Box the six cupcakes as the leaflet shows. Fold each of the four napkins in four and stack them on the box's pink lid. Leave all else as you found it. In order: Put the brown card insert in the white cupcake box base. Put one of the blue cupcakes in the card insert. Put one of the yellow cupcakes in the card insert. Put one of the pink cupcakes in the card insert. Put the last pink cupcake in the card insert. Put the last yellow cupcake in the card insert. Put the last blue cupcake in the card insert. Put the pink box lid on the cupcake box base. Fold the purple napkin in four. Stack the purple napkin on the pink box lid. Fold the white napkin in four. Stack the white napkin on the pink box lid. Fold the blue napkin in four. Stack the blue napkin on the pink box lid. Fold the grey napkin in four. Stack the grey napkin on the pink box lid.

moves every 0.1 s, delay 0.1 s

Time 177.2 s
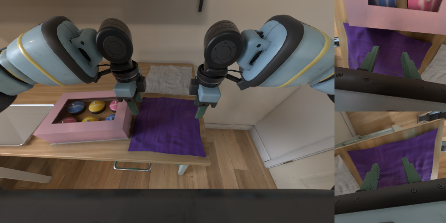C552 R527585311500600500493500400050e601538290 L471584315500600500508500600050e399541291 E500552

R501528499 L498528500
R500526500 L499525500
R500522500e501508499 L500522500e498508499
R500515500 L500516500501500500500
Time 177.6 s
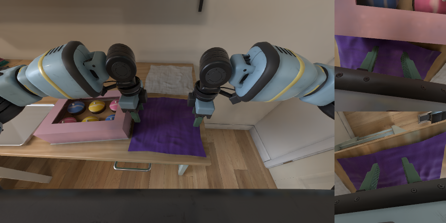C552 R527596311500600500492500400050e602544290 L471596315500600499508501600050e398546291 E500552

R500508501 L500509500
R500504500 L500504500
hold
hold
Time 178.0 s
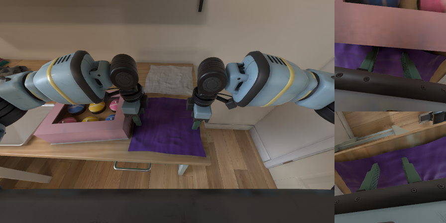C552 R527600311500600500492500400050e602545290 L471600315500600500508500600050e398547291 E500552

hold
R500501500 L500500500
R500502500 L500502500
R500503500 L500503500
R500503501 L500503500
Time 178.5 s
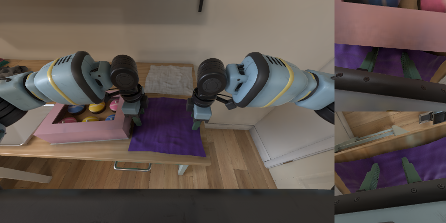C552 R527601311500600500492500400050e602545290 L471600315500600500508500600050e398548291 E500552

R500503500 L500503500
R500503500 L500503500
R500503500 L500503500
R500503500 L500504500
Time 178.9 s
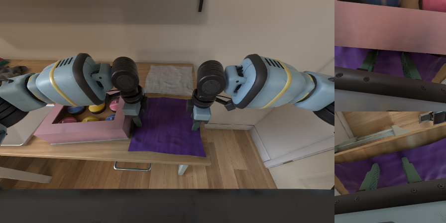C552 R527602311500600500492500400050e602546290 L471602315500600500508500600050e398549291 E500552

R500503500 L500504500
R500503500 L500503500
L500503500
hold
hold
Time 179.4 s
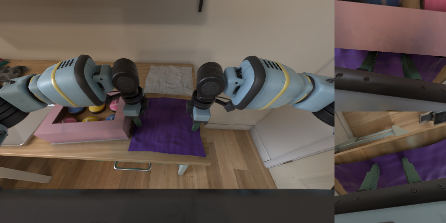C552 R527603311500600500492500400050e602546290 L471602315500600500508500600050e398549291 E500552

R500502500500500500492 L500503500500500500492
R500503500
hold
R500503501500500500503 L500504500500500500503
R500503501500500500497 L500504500500500500497
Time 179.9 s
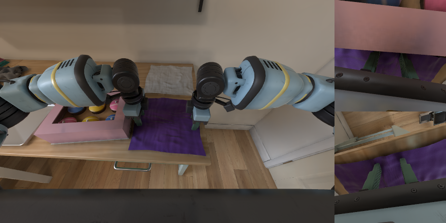C552 R527603311500600500492500400044e602546290 L471602315500600500508500600044e398549291 E500552

L500503500
hold
hold
R500503501500500500493 L500504500500500500493
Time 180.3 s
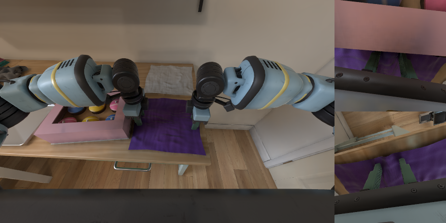C552 R527603311500600500492500400040e601546290 L471602315500600500508500600039e398549291 E500552

hold
R501502500 L500503501
R501503500
R500503501500500500496 L500503500500500500496
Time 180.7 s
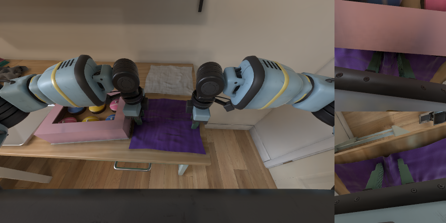C552 R527603311500600500492500400033e602546290 L471602315500600500508500600032e398549291 E500552

hold
L499504500
hold
R500503500500500500495 L500504500499500500494
hold
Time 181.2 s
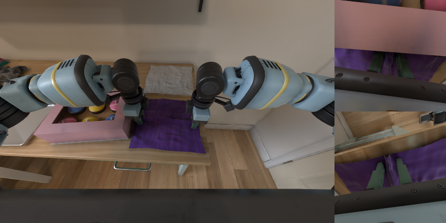C552 R527603311500600500492500400024e601546290 L471602315500600500508500600023e398549291 E500552

L500503500
L500503500500500500500
R500502500500500501494 L500504500500500500496
hold
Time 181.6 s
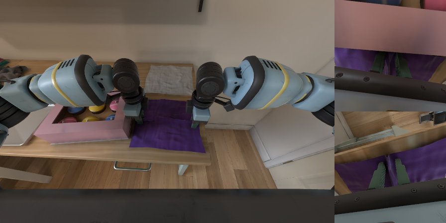C552 R527603311500600500492500400018e602547290 L471602315500600500508500600019e398549291 E500552

R501503501500500500500
L499503500
R500503500500500500495 L500503500500500500494
hold
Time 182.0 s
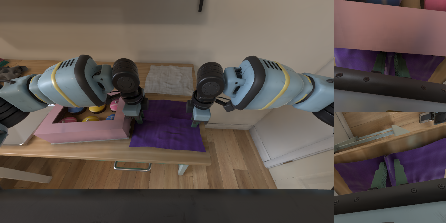C552 R527603311500600500492500400014e602547290 L471602315500600500508500600013e398549291 E500552

L500504500
hold
R501503501500500500496 L500504500499500500496
L500503500
hold
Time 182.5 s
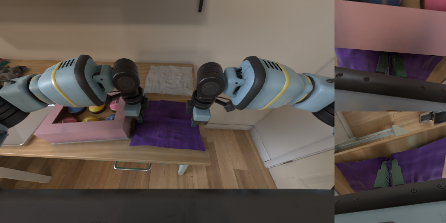C552 R527603311500600500493500400009e602547290 L471602315500600500508500600010e398549291 E500552

L500504500
R500503500500500500497 L500504500500500500496
hold
R501504500500500500505 L499503500
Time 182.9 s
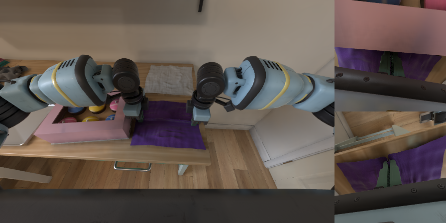C552 R527603311500600500493500400003e602547290 L471602315500600500508500600004e398549291 E500552

L499503500499500500503
R500503500499500500495 L499504500499500500495
L499504500500500500500
hold
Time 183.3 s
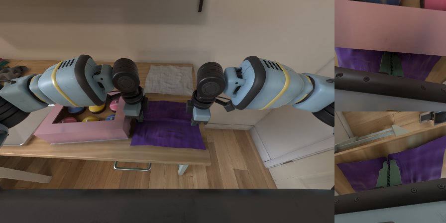C552 R527603311500600500493500400002e602547290 L471602315500600500508500600002e398549291 E500552

hold
L499503500
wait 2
R501501500 L500501500
R501498500 L500498500
R501492500 L500492500
R500486500 L500485500
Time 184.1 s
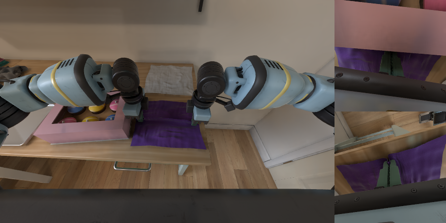C552 R528601311500600500493500400002e602546289 L471601315500600500508500600002e398548290 E500552

R500481500 L500481500
R501479499 L501479500
R501479500 L501479500
R501479500 L501479500
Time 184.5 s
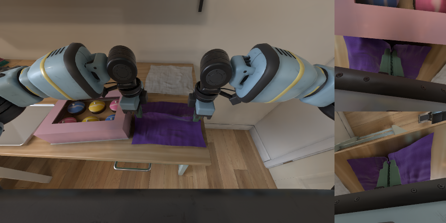C552 R528592311500600500492500400002e602542289 L471592315500600500508500600002e399544291 E500552

R500479500 L501479499
R500479500 L500479499
R501479499 L500478500
R501479500 L501479500
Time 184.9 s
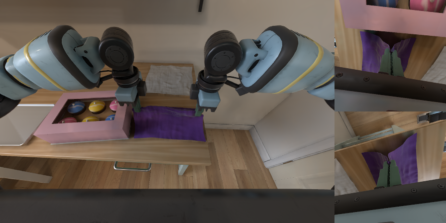C552 R528583311500600500492500400002e602537289 L471583315500600500507500600002e399540291 E500552

R501479500e499486499 L501479500e503487501
R500479500 L501480500e502485500
R500481499 L501481500
R501484500 L500484500
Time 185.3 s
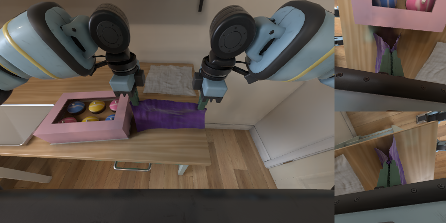C552 R528574311500600500492500400002e601532289 L472574315500600500507500600002e401534292 E500552

R501490500 L500489500
R500494500 L500493500e500492499
R500497500 Le500492499
L500499500
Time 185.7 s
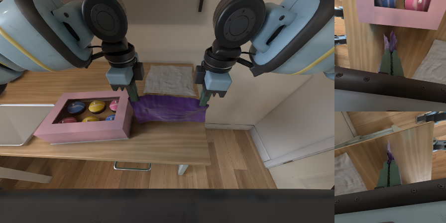C552 R529570311500600500492500400002e601530289 L472570315500600500507500600002e401531291 E500552

hold
hold
hold
hold
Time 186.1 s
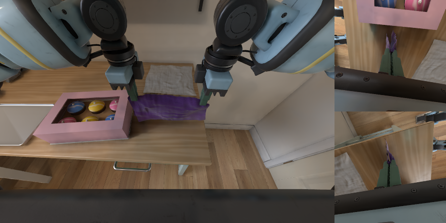C552 R529570311500600500492500400002e601530289 L472570315500600500507500600002e401531291 E500552

hold
hold
hold
hold
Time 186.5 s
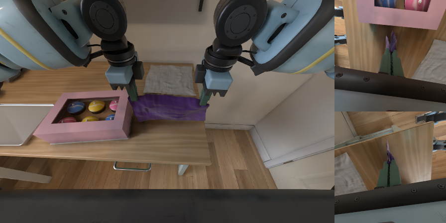C552 R529570311500600500492500400002e601530289 L472570315500600500507500600002e401531291 E500552

hold
hold
hold
hold
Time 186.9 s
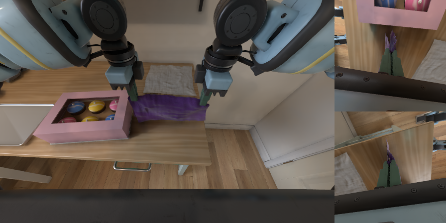C552 R529570311500600500492500400002e601530289 L472570315500600500507500600002e401531291 E500552

hold
R500500498 L500500499
R499499496 L500499496
R499498492 L499498492
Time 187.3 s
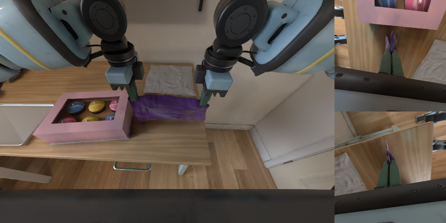C552 R528570310500600500492500400002e601530289 L472570314500600500507500600002e400531291 E500552

R500497488 L499498488
R500497485 L499497485
R499497484 L499497484499501500500
R499498484 L499498485
